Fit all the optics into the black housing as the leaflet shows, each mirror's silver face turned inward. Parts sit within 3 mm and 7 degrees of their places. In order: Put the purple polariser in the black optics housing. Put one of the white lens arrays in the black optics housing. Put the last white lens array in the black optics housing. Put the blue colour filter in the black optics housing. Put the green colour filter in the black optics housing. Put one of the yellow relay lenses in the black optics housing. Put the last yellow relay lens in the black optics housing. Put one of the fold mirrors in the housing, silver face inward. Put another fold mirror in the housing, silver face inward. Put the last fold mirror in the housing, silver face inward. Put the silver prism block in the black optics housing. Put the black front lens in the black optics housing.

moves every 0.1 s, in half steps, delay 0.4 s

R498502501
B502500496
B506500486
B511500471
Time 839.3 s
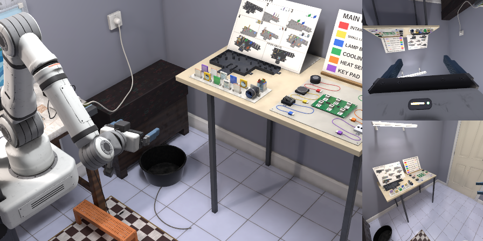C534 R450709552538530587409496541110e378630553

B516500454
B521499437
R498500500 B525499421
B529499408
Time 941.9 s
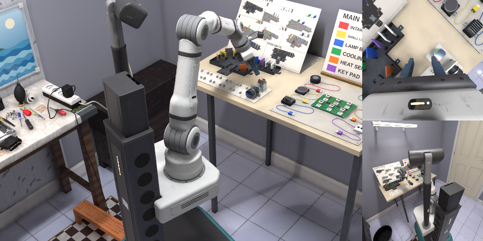C534 R561771730542590508516501401046e492682656

R510508476500454498500
R506508485500470498500
R502508492500484500500
hold
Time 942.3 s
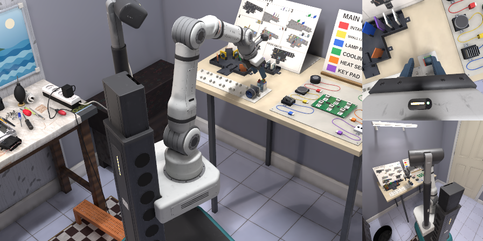C534 R564771722535590526557501418046e489679645

hold
R500502502498500500500
hold
hold
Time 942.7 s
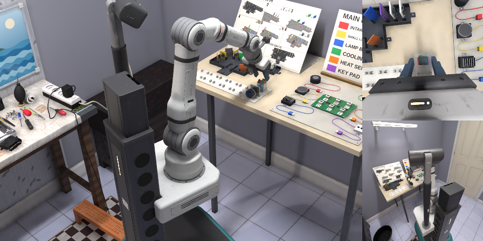C534 R565772718530590533572501431046e489679642

R497518503
R497534503
R499542504
R500538502
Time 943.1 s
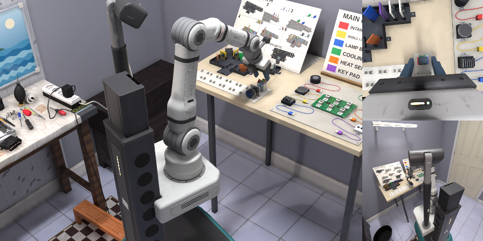C534 R566772718530590532572501431046e489679642

R498530501
R498520501
R498510501
hold
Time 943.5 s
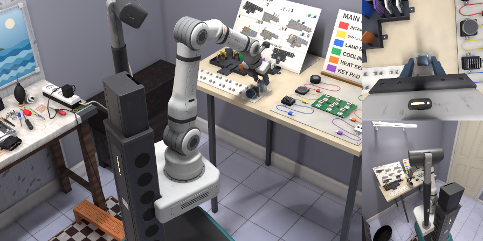C534 R566779719530590532572501431046e492680645

hold
R500502502500500500482
hold
hold
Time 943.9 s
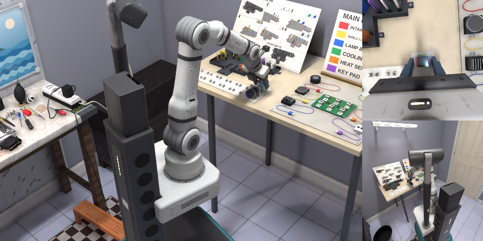C534 R566782719530590532572501431046e493680646

hold
hold
hold
R497498503500500500494
R497492503
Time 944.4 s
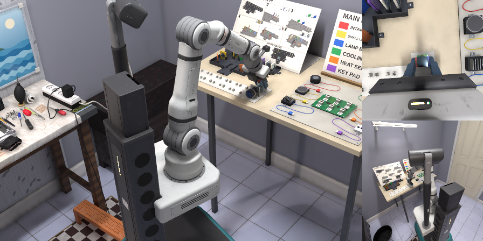C534 R566782719530590532572501431034e493680646

R493474511
R486452525
R475440548
R464448568
R458466583
